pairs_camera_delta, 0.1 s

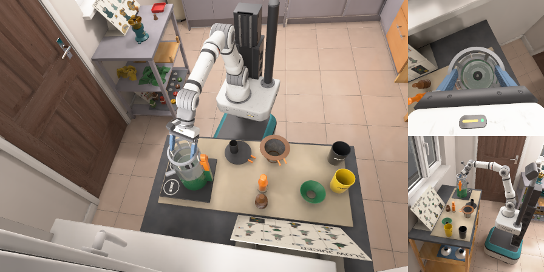R -88 64 1011, -13 87 47, -87 -33 37, 87. Camera 1153, -16 -53 -83

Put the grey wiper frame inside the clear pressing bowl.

position x=+5 y=+17 z=+26 grip=+2
